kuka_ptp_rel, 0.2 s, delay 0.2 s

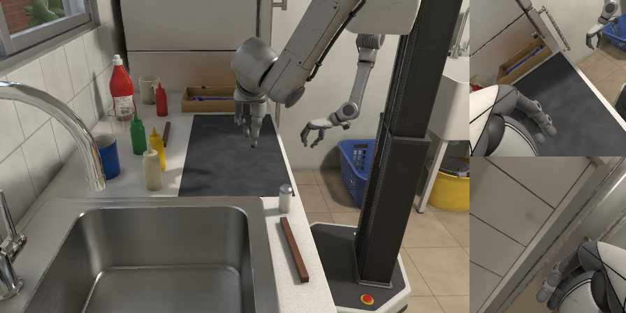R joints -19 41 -64 69 -95 -46 150, 179 -300 663, 26 0 -97, 97 1 26, 15, tips 16 35 135, 25 66 135, 7 66 135, -11 66 131. L joints 60 103 -120 113 -14 27 52, 351 443 1030, 1 0 -100, -29 96 -1, 41, tips 14 -22 134, 26 -79 136, 7 -80 136, -11 -43 71. Torso joints 924. Base. Camera 252 1232 1400, 16 -87 -47, -98 -18 0

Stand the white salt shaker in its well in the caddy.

R: GRIP(15.0)
L: PTP_REL {A1 -2.91, A2 2.68, A3 -0.68, A4 -3.04, A5 2.97, A6 4.50, A7 -5.60}
L: GRIP(41.6)
